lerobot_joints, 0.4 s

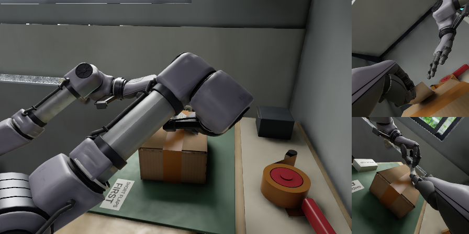R joints 57 0 64 37 -92 -47, 700 -151 865, 7 13 -99, 53 84 14, 29, tips 56 104 75, 30 143 97, 5 153 102, -20 145 97, -44 122 85. L joints 40 -11 81 44 -51 -45, 740 22 909, 57 -50 -65, -49 43 -76, 0, tips 15 -39 123, 21 -50 125, 5 -51 125, -12 -43 56, -28 -40 51. Torso joints 286. Base. Camera 397 -507 1182, 51 74 -44, 82 -57 0
{"right_j1.pos": 56.5, "right_j2.pos": -0.2, "right_j3.pos": 64.2, "right_j4.pos": 37.1, "right_j5.pos": -92.1, "right_j6.pos": -46.5, "right_grip.pos": 30, "right_thumb_x.pos": 55.6, "right_thumb_y.pos": 103.9, "right_thumb_z.pos": 74.6, "right_index_x.pos": 30.3, "right_index_y.pos": 143.3, "right_index_z.pos": 97.3, "right_middle_x.pos": 5.0, "right_middle_y.pos": 153.0, "right_middle_z.pos": 102.1, "right_ring_x.pos": -20.1, "right_ring_y.pos": 144.8, "right_ring_z.pos": 97.3, "right_little_x.pos": -44.2, "right_little_y.pos": 121.8, "right_little_z.pos": 85.5, "left_j1.pos": 39.8, "left_j2.pos": -11.3, "left_j3.pos": 80.7, "left_j4.pos": 44.2, "left_j5.pos": -50.7, "left_j6.pos": -44.6, "left_grip.pos": 0, "left_thumb_x.pos": 14.8, "left_thumb_y.pos": -38.8, "left_thumb_z.pos": 123.5, "left_index_x.pos": 20.7, "left_index_y.pos": -50.2, "left_index_z.pos": 125.2, "left_middle_x.pos": 5.0, "left_middle_y.pos": -50.8, "left_middle_z.pos": 124.9, "left_ring_x.pos": -11.8, "left_ring_y.pos": -42.9, "left_ring_z.pos": 55.9, "left_little_x.pos": -27.7, "left_little_y.pos": -40.0, "left_little_z.pos": 51.1, "t1.pos": 286.3, "forward.pos": 0.0, "left.pos": 0.0, "turn_left.pos": 0.0}

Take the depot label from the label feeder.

{"right_j1.pos": 62.4, "right_j2.pos": -4.6, "right_j3.pos": 48.0, "right_j4.pos": 33.8, "right_j5.pos": -82.2, "right_j6.pos": -51.1, "right_grip.pos": 30, "right_thumb_x.pos": 56.1, "right_thumb_y.pos": 104.0, "right_thumb_z.pos": 74.9, "right_index_x.pos": 30.0, "right_index_y.pos": 143.3, "right_index_z.pos": 97.3, "right_middle_x.pos": 5.0, "right_middle_y.pos": 153.1, "right_middle_z.pos": 102.0, "right_ring_x.pos": -20.1, "right_ring_y.pos": 144.1, "right_ring_z.pos": 97.9, "right_little_x.pos": -44.0, "right_little_y.pos": 121.5, "right_little_z.pos": 85.5, "left_j1.pos": 34.3, "left_j2.pos": -8.7, "left_j3.pos": 83.3, "left_j4.pos": 52.1, "left_j5.pos": -47.7, "left_j6.pos": -50.4, "left_grip.pos": 0, "left_thumb_x.pos": 15.7, "left_thumb_y.pos": -45.6, "left_thumb_z.pos": 121.4, "left_index_x.pos": 20.7, "left_index_y.pos": -45.6, "left_index_z.pos": 123.4, "left_middle_x.pos": 5.0, "left_middle_y.pos": -48.2, "left_middle_z.pos": 123.5, "left_ring_x.pos": -11.7, "left_ring_y.pos": -43.0, "left_ring_z.pos": 56.0, "left_little_x.pos": -27.5, "left_little_y.pos": -40.1, "left_little_z.pos": 51.1, "t1.pos": 286.4, "forward.pos": 0.1, "left.pos": 0.2, "turn_left.pos": 0.0}
